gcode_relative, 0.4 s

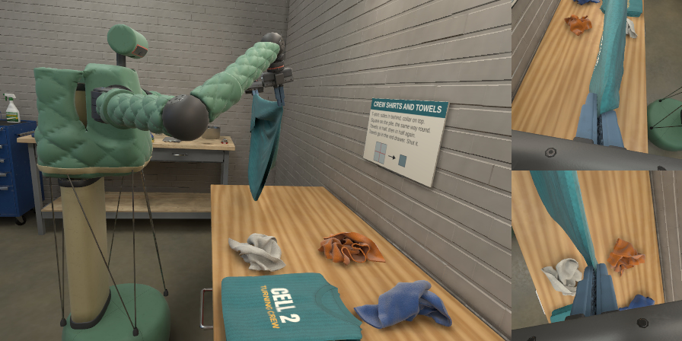R 722 -318 1356, 27 14 -95, 96 0 28, 2. L 728 325 1353, 11 -75 -66, -99 0 -17, 2. Base. Camera 443 -1503 1387, 16 96 -24, 99 -15 7

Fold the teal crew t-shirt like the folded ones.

T1 G91 G1 X-32.6 Y0.7 Z-1.3 A1.2 B0.9 C0.0 S0.0
T2 G91 G1 X-32.7 Y0.5 Z-0.8 A0.0 B0.0 C0.0 S0.0
